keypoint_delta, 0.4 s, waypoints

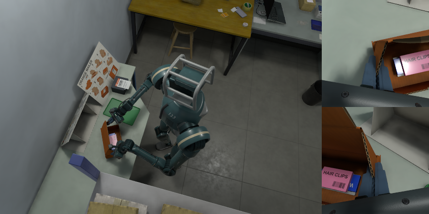R -301 1554 610, -70 59 -40, -57 -12 81, 2. L -246 1549 391, -57 82 -4, 14 14 98, 2. Base. Camera 1671, 5 90 44, 100 -5 0

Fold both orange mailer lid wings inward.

R525513458464488553482494552 L505508534482485466497492475 B500500500
